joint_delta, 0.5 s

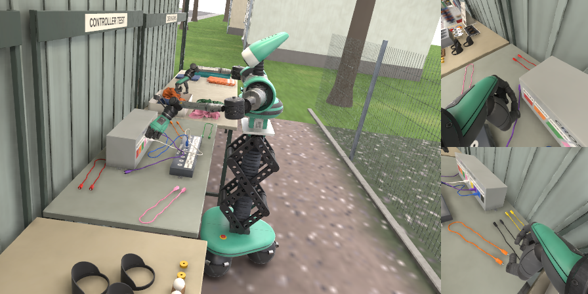R joints 83 79 -82 81 122 -64 -31, 492 -409 1035, -15 25 -96, 87 50 0, 12, tips 17 28 106, 18 66 108, 6 44 74, -10 40 66, -21 39 60. L joints 87 69 -95 101 47 -71 124, 562 389 988, 38 -22 -90, -31 -95 10, 0, tips 18 -40 106, 20 -51 108, 7 -43 70, -10 -40 62, -21 -39 56. Torso joints 319. Base. Camera 249 2080 1646, -3 -93 -36, -99 -2 13

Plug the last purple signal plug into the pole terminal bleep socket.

R500499500499500500500501t499500500m500500500r500500500l500500499 L390454492235451849410500t501498499i500502499m500499498r500499499l500499498 B500500500
